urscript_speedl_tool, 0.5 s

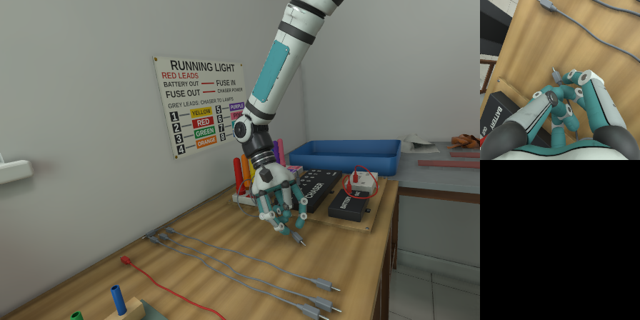R 77 288 472, 24 87 -43, -42 49 76, 22, tips 0 30 94, 19 -6 147, 10 -6 122, 5 -15 112, -19 -6 146. Base. Camera 319, -3 24 97, 99 13 0

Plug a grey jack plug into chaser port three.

speedl(in_tool([-0.002, 0.001, 0.036, 0.00, -0.01, -0.01]), a=5)
rq_move(216)
set_thumb([0.000, 0.000, 0.000])
set_index([0.000, 0.000, 0.000])
set_middle([0.000, 0.000, 0.000])
set_ring([0.000, 0.000, 0.000])
set_little([0.000, 0.000, 0.000])
set_base([0.000, 0.000, 0.000])
